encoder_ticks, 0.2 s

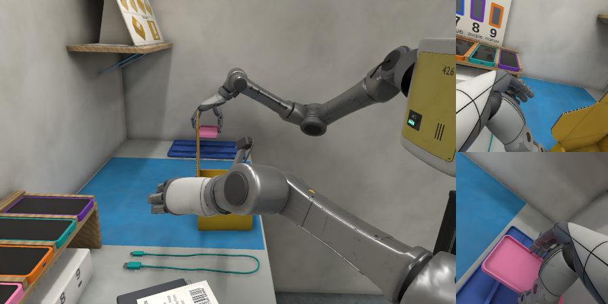R joints 26 45 3 93 42 -81 7, 676 -527 948, 1 -1 -100, 100 0 1, 70, tips 11 7 134, 25 93 135, 7 94 135, -11 94 132. L joints 35 55 -44 113 45 -34 87, 673 137 993, 6 -82 -57, -100 -8 0, 91, tips 10 2 134, 25 -105 135, 7 -105 135, -12 -106 131. Torso joints 745. Base. Camera 591 745 1316, 0 -94 -34, -100 -1 3
2340,2560,2079,3102,2521,1127,2126,70,11,7,134,25,93,135,7,94,135,-11,94,132,2443,2671,1550,3338,2566,1664,3041,91,10,2,134,25,-105,135,7,-105,135,-12,-106,131,745,0,0,2048

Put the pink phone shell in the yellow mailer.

2332,2541,2065,3226,2504,1046,2206,55,13,38,130,24,76,134,7,83,133,-11,88,131,2443,2670,1551,3337,2564,1663,3041,92,10,2,134,25,-104,135,7,-105,135,-12,-105,131,745,0,0,2048
